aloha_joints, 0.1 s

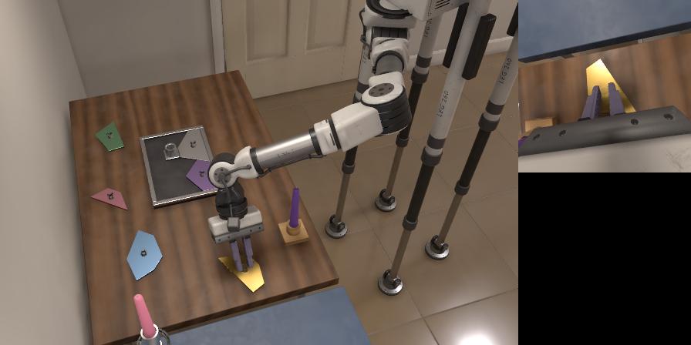R joints -50 101 111 82 105 80 -111, 840 235 29, 12 49 -86, 97 -24 0, 15. Torso joints 613. Base. Camera 1179 808 1030, -38 -57 -73, -83 56 0
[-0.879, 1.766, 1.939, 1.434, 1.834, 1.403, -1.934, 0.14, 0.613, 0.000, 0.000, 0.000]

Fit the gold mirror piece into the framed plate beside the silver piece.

[-0.895, 1.814, 1.903, 1.483, 1.808, 1.419, -1.898, 0.00, 0.613, 0.000, 0.000, 0.000]
